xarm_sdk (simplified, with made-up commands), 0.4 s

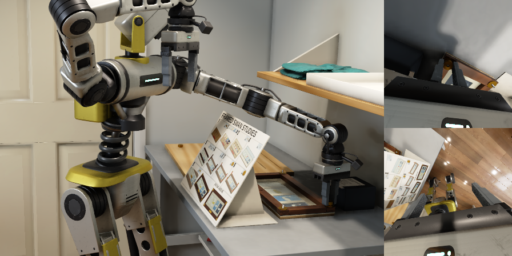R 303 -157 435, 0 0 -100, 0 -100 0, 110. L 589 274 46, 0 -1 -100, -50 -87 1, 21. Base. Camera 1039 -1373 600, -49 85 -20, 86 50 3
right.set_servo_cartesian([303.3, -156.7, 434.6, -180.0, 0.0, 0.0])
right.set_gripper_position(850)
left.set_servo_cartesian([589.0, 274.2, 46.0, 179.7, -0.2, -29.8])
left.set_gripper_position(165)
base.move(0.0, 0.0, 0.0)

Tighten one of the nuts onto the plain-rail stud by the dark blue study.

right.set_servo_cartesian([303.4, -156.7, 434.6, -180.0, 0.0, 0.0])
left.set_servo_cartesian([589.1, 274.2, 46.0, 179.8, -0.3, -78.5])
left.set_gripper_position(93)
